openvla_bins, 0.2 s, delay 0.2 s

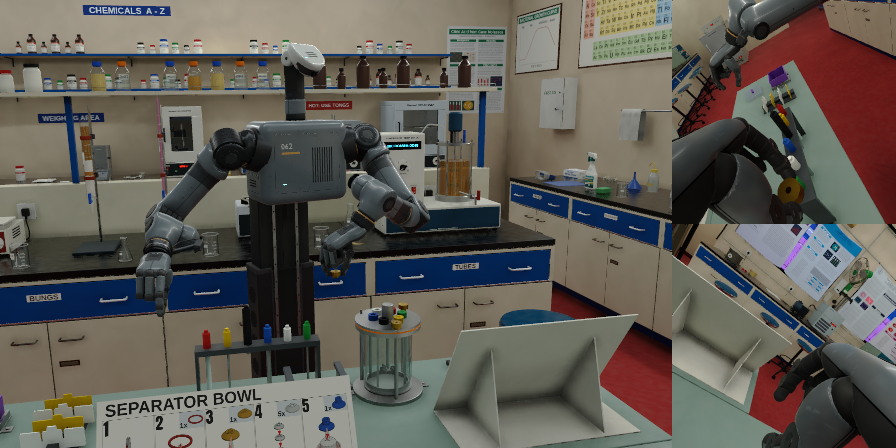R -390 188 1294, 4 99 -15, 5 -15 -99, 19, tips 17 22 123, 26 71 125, 6 43 75, -13 40 67. L 0 122 1518, -4 95 30, 93 -8 37, 9, tips 16 -28 123, 25 -64 125, 6 -45 64, -13 -42 57. Base. Camera 730, -2 -98 -20

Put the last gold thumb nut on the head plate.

128 128 128 128 128 128 50 128 128 128 128 128 128 128 128 128 128 128 128 128 128 128 128 128 128 0 128 128 128 128 128 128 128 128 128 128 128 128 110 127 141
